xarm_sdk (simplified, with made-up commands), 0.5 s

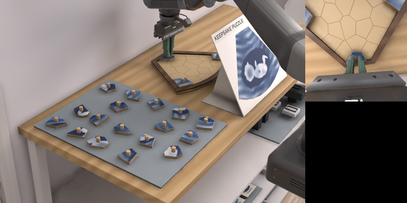R 771 -211 34, 0 0 -100, 1 100 0, 11. Base. Camera -273 1090 874, 55 -64 -53, -76 -65 1
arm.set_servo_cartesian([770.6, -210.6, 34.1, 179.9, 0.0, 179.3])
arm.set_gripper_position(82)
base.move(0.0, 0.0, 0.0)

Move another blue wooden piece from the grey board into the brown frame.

arm.set_servo_cartesian([771.0, -211.3, 30.7, 179.9, 0.0, 179.3])
arm.set_gripper_position(175)
base.move(0.0, -0.1, 0.0)
